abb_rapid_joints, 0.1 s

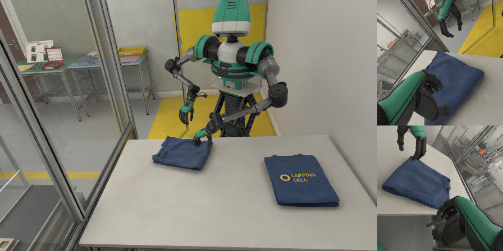R joints 40 59 -81 134 10 -71 76, 330 -117 106, 0 1 -100, 99 15 0, 33, tips 15 23 124, 21 71 125, 4 71 125, -12 71 122, -28 74 110. L joints 60 50 -80 89 100 -49 -54, 465 137 104, 1 0 -100, -18 98 0, 42, tips 15 -18 124, 21 -75 125, 4 -75 126, -13 -76 122, -28 -77 109. Torso joints 372. Base. Camera 1313 950 977, -57 -63 -53, -70 71 -8
T_ROB_R: MoveAbsJ [39.9,59.1,-81.3,134.4,10.1,-70.6,76.3], vmax, fine, tool0;
T_ROB_R: g_MoveTo 33.3;
T_ROB_R: Set_thumb [14.6,22.8,123.9];
T_ROB_R: Set_index [21.1,71.1,125.0];
T_ROB_R: Set_middle [3.9,71.2,125.3];
T_ROB_R: Set_ring [-12.3,71.4,121.8];
T_ROB_R: Set_little [-27.9,73.7,109.6];
T_ROB_L: MoveAbsJ [60.1,49.6,-80.2,89.0,99.7,-49.2,-53.8], vmax, fine, tool0;
T_ROB_L: g_MoveTo 41.7;
T_ROB_L: Set_thumb [15.1,-18.3,124.3];
T_ROB_L: Set_index [21.2,-75.3,125.3];
T_ROB_L: Set_middle [4.0,-74.9,125.6];
T_ROB_L: Set_ring [-12.8,-75.7,121.6];
T_ROB_L: Set_little [-28.0,-77.5,109.1];
Set_torso [371.6];
Set_base [0.0,0.0,0.0];

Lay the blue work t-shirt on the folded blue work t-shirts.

T_ROB_R: MoveAbsJ [39.4,54.0,-80.6,132.7,9.0,-76.7,79.7], vmax, fine, tool0;
T_ROB_R: g_MoveTo 34.4;
T_ROB_R: Set_thumb [15.4,22.0,123.9];
T_ROB_R: Set_index [21.1,71.9,125.0];
T_ROB_R: Set_middle [3.9,72.0,125.3];
T_ROB_R: Set_ring [-12.3,72.3,121.1];
T_ROB_R: Set_little [-27.8,73.8,109.6];
T_ROB_L: MoveAbsJ [60.1,48.7,-79.5,86.4,100.9,-50.2,-55.9], vmax, fine, tool0;
T_ROB_L: g_MoveTo 42.0;
T_ROB_L: Set_thumb [15.2,-18.1,124.3];
T_ROB_L: Set_index [21.2,-75.4,125.3];
T_ROB_L: Set_middle [4.0,-74.2,125.6];
T_ROB_L: Set_ring [-12.8,-75.6,121.6];
T_ROB_L: Set_little [-28.0,-77.0,109.1];
